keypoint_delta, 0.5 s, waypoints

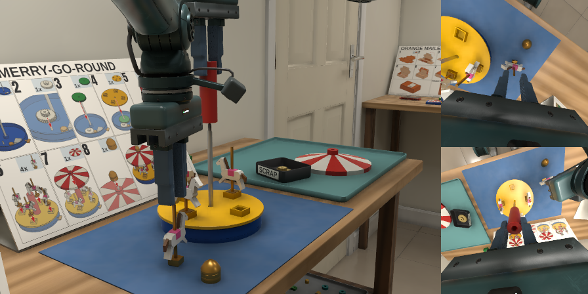R -20 37 730, 1 100 0, -59 1 -81, 27. L -65 190 580, 1 100 0, -35 0 -94, 24. Base. Camera 293, 0 22 98, 100 1 0

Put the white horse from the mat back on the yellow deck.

R501568500483500478514500521 L502518500506499523489499478 B500500500
